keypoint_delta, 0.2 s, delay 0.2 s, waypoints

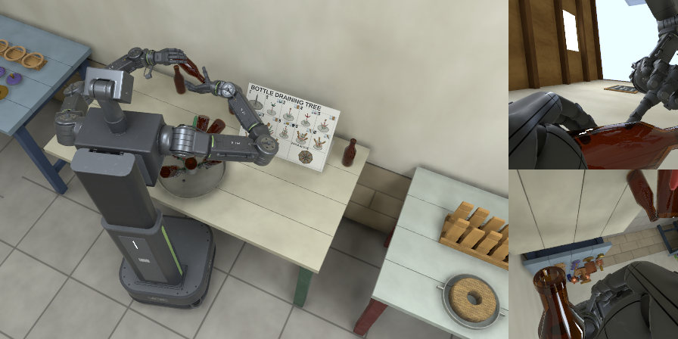R -265 1389 1369, -51 -17 85, -75 56 -34, 80, tips 12 -8 104, 18 85 106, 4 86 106, -11 85 103, -23 83 89. L -323 1358 1427, 93 31 20, -37 72 58, 44, tips 13 -11 105, 18 -67 105, 3 -66 105, -10 -63 102, -24 -62 92. Base. Camera 1727, -1 84 54, 100 1 0

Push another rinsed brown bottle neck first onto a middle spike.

R517466478567545519525491529t500501500i500500500m500499500r500501500l500502499 L490504501509500454491524462t502465489i499521495m501511497r500505499l500500500
